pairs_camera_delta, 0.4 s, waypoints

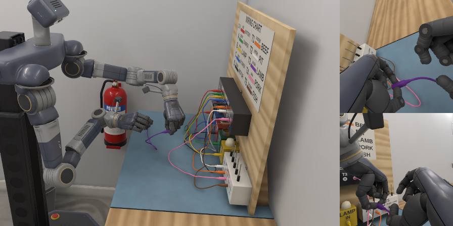R -73 54 1303, 90 39 17, 31 -32 -90, 11, tips 18 28 106, 18 66 108, 6 44 75, -10 40 66, -22 39 60. L -2 85 1326, -8 89 44, -35 -44 83, 1, tips 18 -36 106, 18 -57 108, 7 -46 63, -10 -44 55, -22 -42 50. Base. Camera 786, 7 -91 -41

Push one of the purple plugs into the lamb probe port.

R: position x=+0 y=+0 z=+0 thumb thumb_x=+0 thumb_y=+0 thumb_z=+0 index index_x=+0 index_y=+0 index_z=+0 middle middle_x=+0 middle_y=+0 middle_z=+0 ring ring_x=+0 ring_y=+0 ring_z=+0 little little_x=+0 little_y=+0 little_z=+0 | L: position x=-1 y=+0 z=+1 grip=-1 thumb thumb_x=+0 thumb_y=-7 thumb_z=-3 index index_x=+1 index_y=+7 index_z=-4 middle middle_x=+0 middle_y=+0 middle_z=+0 ring ring_x=+0 ring_y=+0 ring_z=+0 little little_x=+0 little_y=+0 little_z=+0 | base forward=+0 left=+0 turn_left=+0.0
